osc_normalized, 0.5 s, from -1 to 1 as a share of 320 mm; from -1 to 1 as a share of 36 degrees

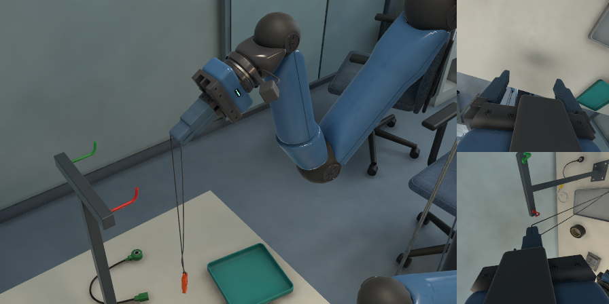R 575 -373 541, 86 -14 -50, -49 9 -87, 0. L 532 -10 181, 0 0 -100, 0 -100 0, 94. Camera 998 132 1022, -57 -54 -62, -69 73 0

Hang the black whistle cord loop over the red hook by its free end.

[0.108, -0.014, -0.067, -0.009, -0.008, -0.014, 1.00, 0.000, 0.000, 0.000, 0.000, 0.000, 0.000, -1.00]
